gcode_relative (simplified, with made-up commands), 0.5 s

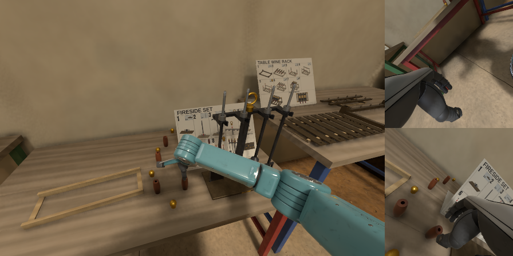R 691 -112 722, 0 0 -100, 98 -19 0, 44, tips 15 18 125, 21 76 126, 4 76 125. L 95 419 483, 0 0 -100, -100 0 0, 49, tips 15 -15 124, 21 -79 126, 4 -79 125. Base. Head -15 31. Camera 242 -24 1198, 83 -23 -51, -26 -96 0

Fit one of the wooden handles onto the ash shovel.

T1 G91 G1 X-0.4 Y-0.2 Z-36.6 A0.5 B-0.1 C-0.5 S43.7
